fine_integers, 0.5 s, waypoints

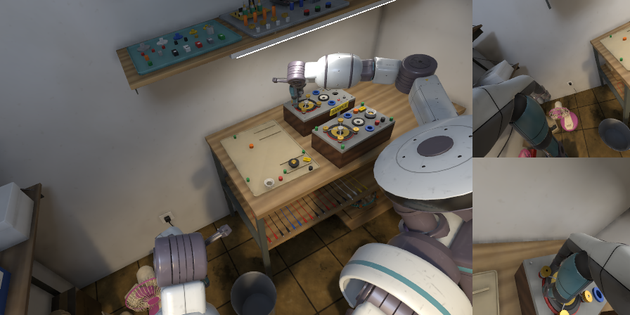R 862 -467 140, 1 0 -100, 44 -90 1, 16, tips 22 33 154, 23 85 155, 9 54 93. L 513 456 293, 0 0 -100, -100 0 0, 119, tips 21 14 152, 30 -130 154, 6 -130 154. Base. Camera 130 503 944, 59 -42 -69, -69 -71 -16
86190,-46749,14024,30551,7123,104,1612,2163,3280,15351,2254,8461,15474,896,5405,9264,51269,45558,29261,22206,-22209,0,11900,2137,1351,15194,2994,-12959,15360,580,-13011,15448,0,0,0

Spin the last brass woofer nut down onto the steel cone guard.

89213,-45490,14059,30602,7127,51,1501,2181,3302,15351,2244,8334,15436,893,5415,9288,51292,45605,29258,22212,-22211,-6,11900,2137,1351,15194,2994,-12957,15361,580,-13009,15449,-25,5,11
